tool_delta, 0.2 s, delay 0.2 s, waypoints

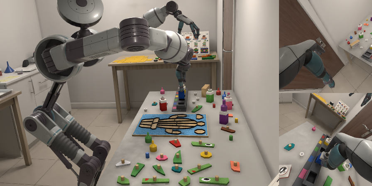R 216 448 1534, 0 100 0, 18 0 98, 16, tips 21 33 153, 23 82 155, 9 56 79. L 339 202 2026, 0 100 0, -88 0 48, 119, tips 22 14 152, 30 -130 154, 6 -130 154. Base. Camera 557, -2 29 96, 100 8 0

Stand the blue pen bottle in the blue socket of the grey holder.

R499500511500501501486t501510498i501490497m500500500 L501499500500501500500 B500500500
